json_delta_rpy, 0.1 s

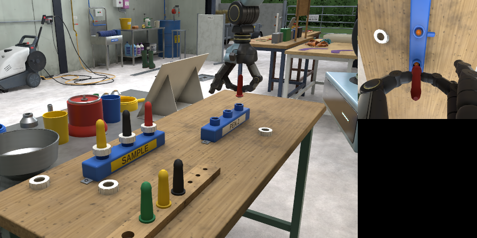R 406 -442 120, 0 0 -100, 95 -32 0, 15, tips 0 -22 157, 30 98 175, 0 16 160, -30 98 175. Base. Camera 349 837 425, 21 -93 -31, -98 -22 0

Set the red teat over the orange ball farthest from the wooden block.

{"arm": {"grip": 0.00}}
